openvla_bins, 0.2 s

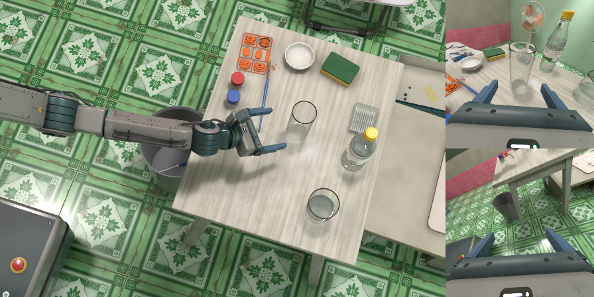R -128 493 1577, 17 -58 80, 89 44 14, 110. L 134 -52 1701, 84 -13 52, 33 89 -31, 92. Camera 2194, 4 -34 -94

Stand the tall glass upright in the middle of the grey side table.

128 128 128 128 128 128 255 117 129 120 128 128 128 214
